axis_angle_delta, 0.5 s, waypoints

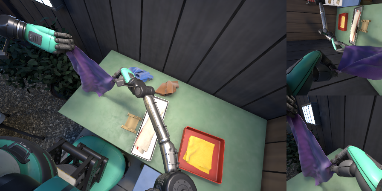R 505 -41 993, -20 66 -72, 87 46 17, 0, tips 15 45 125, 25 51 126, 4 50 126, -13 47 122, -28 49 109. L 479 131 1146, 72 -13 -68, 17 99 -1, 0, tips 12 -43 125, 18 -51 126, 3 -50 127, -13 -47 121, -27 -49 109. Base. Camera 238 -305 1560, 41 15 -90, 45 -89 5

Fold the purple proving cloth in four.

right position: 0.2 -2.2 2.4; rotation: -0.71 -0.58 -0.41 15.3; thumb: 0.2 2.3 -1.0; index: -0.6 -1.5 -0.5; middle: 0.1 -0.7 -0.4; ring: 0.0 0.0 0.0; little: 0.0 0.0 0.0
left position: 0.7 1.0 -1.7; rotation: 0.02 -0.45 0.89 5.0; thumb: 0.6 -2.6 -1.1; index: 0.2 1.5 -0.6; middle: 0.1 0.9 -0.5; ring: 0.0 0.0 0.0; little: 0.0 0.0 0.0
base: 0.0 0.0 0.0
